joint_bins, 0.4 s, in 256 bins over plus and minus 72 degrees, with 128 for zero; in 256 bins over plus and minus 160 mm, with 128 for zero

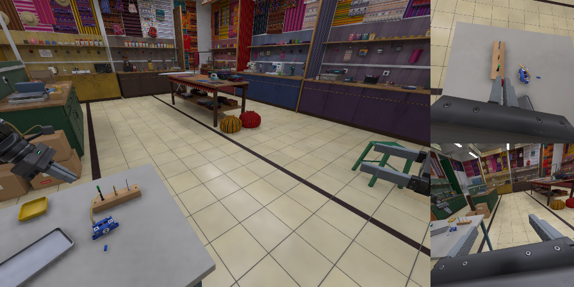R joints 3 69 37 129 -48 9 -88, 480 -380 288, 78 63 -7, 63 -77 5, 110. L joints 121 60 -113 77 -72 38 -130, 577 447 159, 24 -50 -83, -90 -43 0, 6. Torso joints 634. Base. Camera 141 -1 500, 89 -1 -46, -1 -100 0

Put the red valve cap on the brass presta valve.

128 128 128 128 128 128 128 255 140 112 118 150 124 98 178 0 129 128 128 128
